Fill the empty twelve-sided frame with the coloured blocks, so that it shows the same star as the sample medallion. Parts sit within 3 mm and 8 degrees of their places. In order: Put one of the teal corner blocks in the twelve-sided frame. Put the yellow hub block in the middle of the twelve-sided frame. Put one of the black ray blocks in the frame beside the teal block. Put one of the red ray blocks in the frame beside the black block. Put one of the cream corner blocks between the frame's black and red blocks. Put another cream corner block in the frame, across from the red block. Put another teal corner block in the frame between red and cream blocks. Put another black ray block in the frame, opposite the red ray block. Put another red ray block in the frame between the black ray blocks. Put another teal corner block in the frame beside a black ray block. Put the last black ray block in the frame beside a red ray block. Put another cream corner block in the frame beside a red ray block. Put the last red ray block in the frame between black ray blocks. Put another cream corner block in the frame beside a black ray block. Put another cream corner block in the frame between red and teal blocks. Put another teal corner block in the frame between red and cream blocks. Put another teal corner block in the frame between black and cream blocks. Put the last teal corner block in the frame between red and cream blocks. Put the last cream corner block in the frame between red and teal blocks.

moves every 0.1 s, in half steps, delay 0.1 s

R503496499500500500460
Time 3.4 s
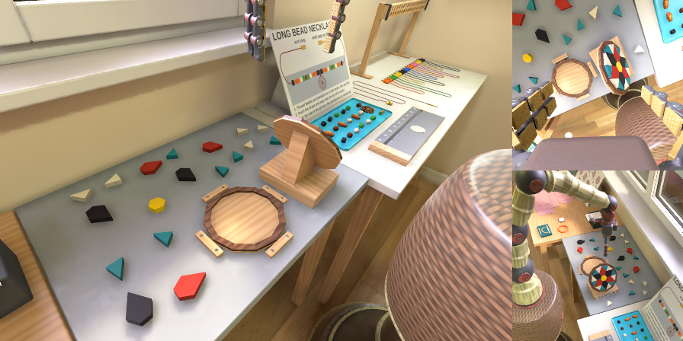C540 R515534367501600500592500538132e589406320

R499506504500502500460
R493518514500502500460
R486536527500504500500
R480550538500506500500
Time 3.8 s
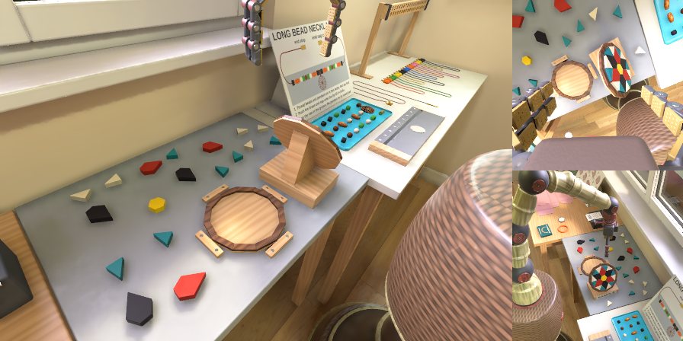C540 R514536369501600500593499537130e587407322

R476564544501508503460
R472572549501510503460
R469576553501510503460
R465580556502510501460
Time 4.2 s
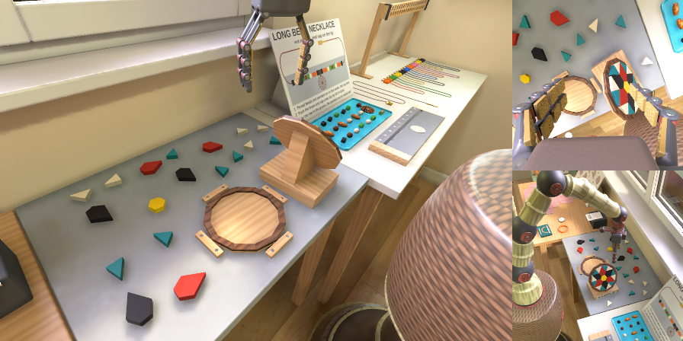C540 R508551379501600499595499531099e575413332

R467584552504510501460
R464588547503512503460
R465590534501512503463
R467590520501510503500
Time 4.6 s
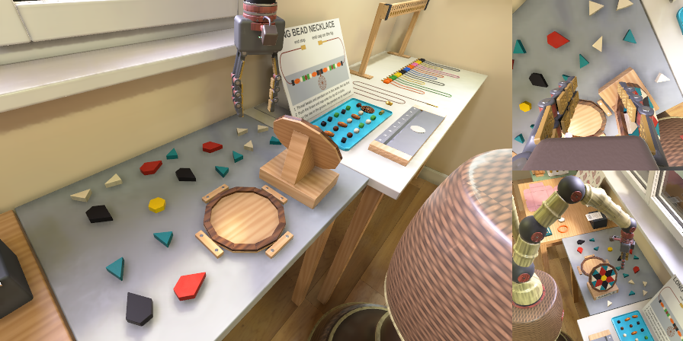C540 R500571390501600499597499523062e561426344

R469586508503508503500
R472576501503508503500
R478558496501506503500
R487538495501506503500
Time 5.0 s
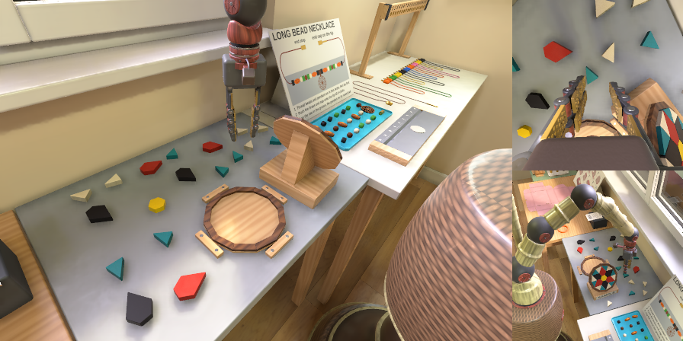C540 R493589392501600499599499516039e550439352

R494516498
R499502497
hold
hold
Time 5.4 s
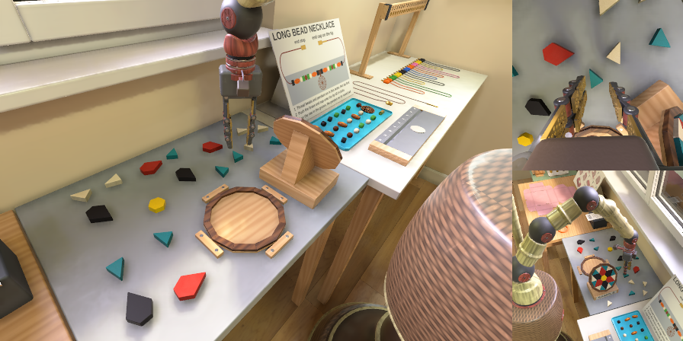C540 R491593392500600500599500514039e547443353

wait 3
R504494499
R504492499
hold
hold
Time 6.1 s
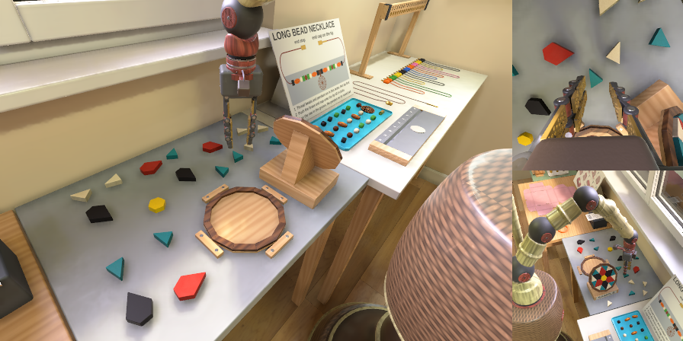C540 R492593392500600500599500514039e547442353

R503500499
R501512498500498500500
R499528497500494500500
R499538497500494500500
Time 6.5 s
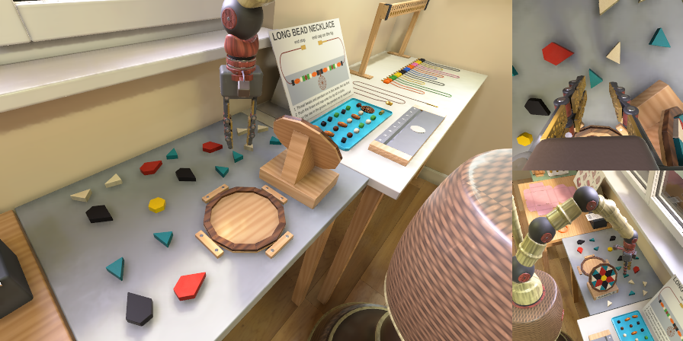C540 R491594392500600500599500515039e547443353

R501540498502496501500
R503532499
R503518499
R501504498
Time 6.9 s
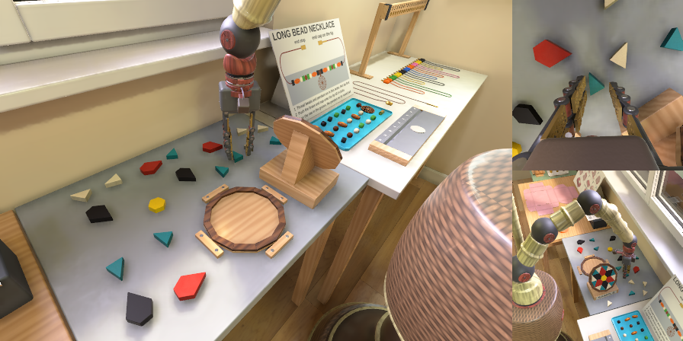C540 R491603392500600500598500518039e543449355

R503500499
hold
hold
R503496499500500500485
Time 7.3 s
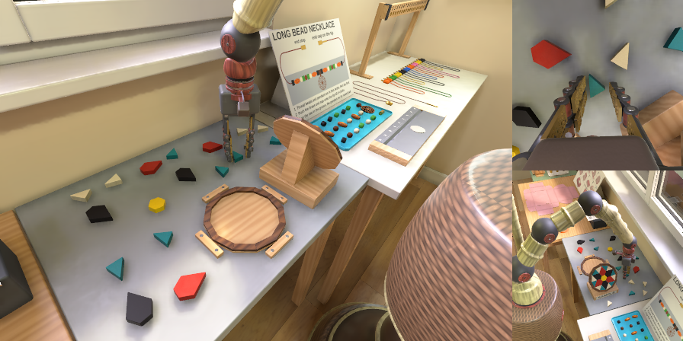C540 R491604392500600500598500518039e543450355

hold
hold
hold
hold
hold
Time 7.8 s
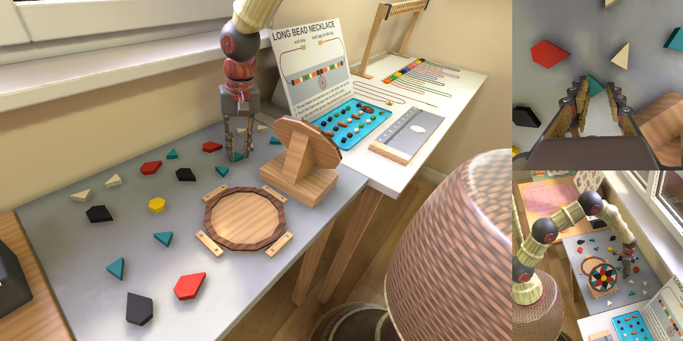C540 R491604392500600500598500518026e543450355

hold
hold
R501482498
R501468498
R503458491499498502500
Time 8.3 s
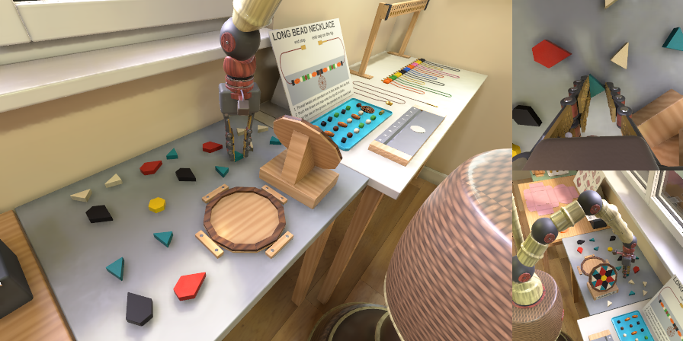C540 R491602392500600500598500518026e543449355

R506460477
R508470452500496500500
R511482427
R515492410500496500500
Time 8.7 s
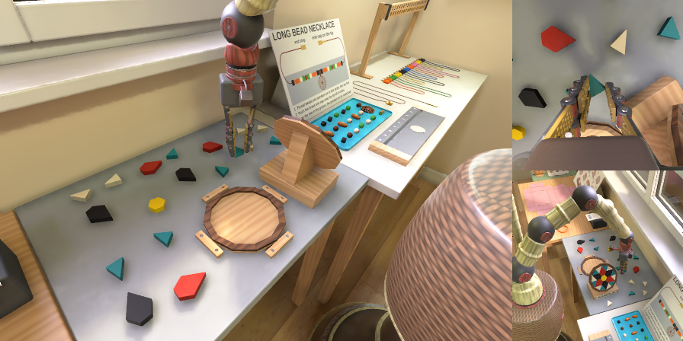C540 R492595384499600500598500520026e546443350

R520498403498494499500
R530502403498494499500
R539504408
R547504421498496499500
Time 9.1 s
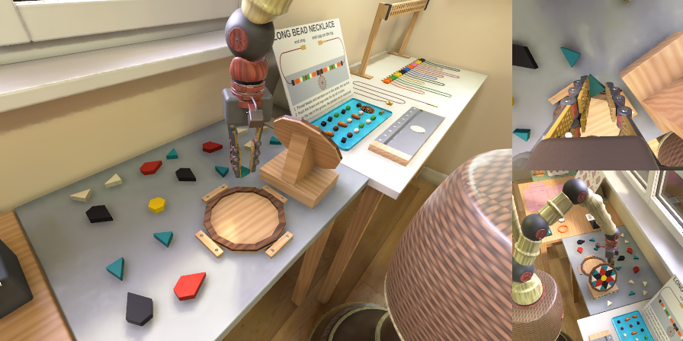C540 R497596364500600501597500524026e546437340

R547502438498496499500
R537500460498496499500
R525498477
R513498488
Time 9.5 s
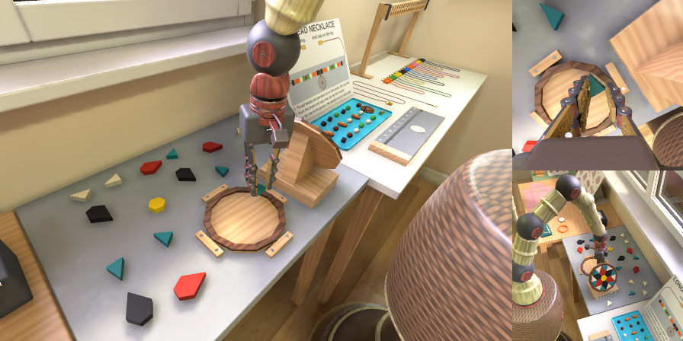C540 R505597353500600500596500526026e549434334

R506498496500500500500
hold
hold
R503506499
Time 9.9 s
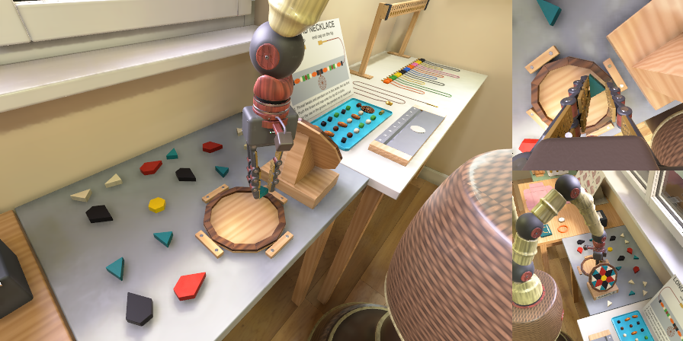C540 R506597352500600500596500527026e549434333

R501516498500498500500
R501520498
R502516501
R504510501
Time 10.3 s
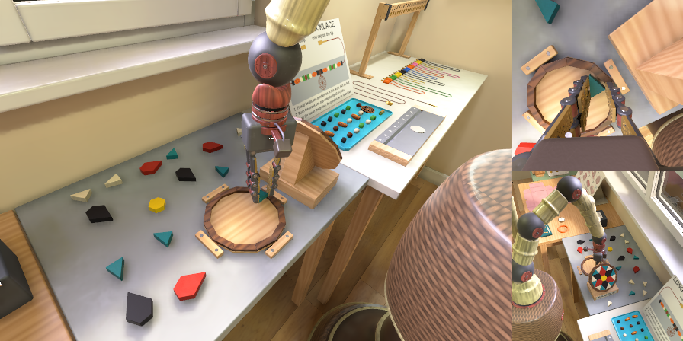C540 R506601352500600500596500527026e547436334

R504506501
hold
hold
hold
